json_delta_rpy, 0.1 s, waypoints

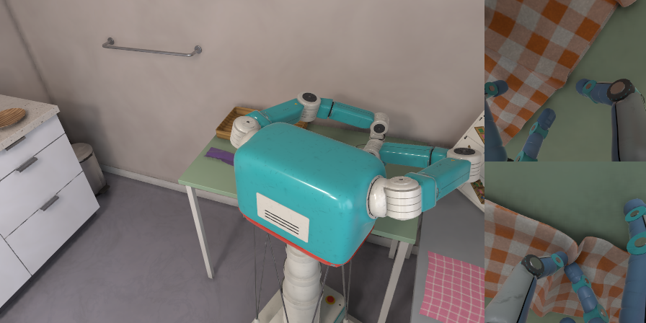R 359 -73 29, 8 2 -100, 14 99 3, 0, tips 0 -6 124, 75 0 122, 0 8 123, -75 0 122. L 484 -33 50, -2 -1 -100, -15 99 -1, 34, tips 0 24 123, 96 0 108, 0 -24 123, -95 0 110. Base. Camera -739 -462 1095, 56 55 -62, 64 -76 -9

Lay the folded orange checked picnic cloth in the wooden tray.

{"right": {"position": {"x": -1.2, "y": 0.1, "z": -3.4}, "rotation": {"roll": 0.0, "pitch": 0.0, "yaw": -0.1}, "thumb": {"thumb_x": 0.0, "thumb_y": 24.0, "thumb_z": -17.7}, "index": {"index_x": 0.3, "index_y": 0.0, "index_z": -0.1}, "middle": {"middle_x": 0.0, "middle_y": -31.6, "middle_z": -25.6}, "ring": {"ring_x": -0.1, "ring_y": 0.0, "ring_z": -0.1}}, "left": {"position": {"x": -9.0, "y": -3.4, "z": -19.4}, "grip": 0.26, "thumb": {"thumb_x": 0.0, "thumb_y": 0.1, "thumb_z": -0.1}, "index": {"index_x": 0.1, "index_y": 0.0, "index_z": -0.1}, "middle": {"middle_x": 0.0, "middle_y": -0.1, "middle_z": 0.0}, "ring": {"ring_x": -1.2, "ring_y": 0.0, "ring_z": -0.9}}}
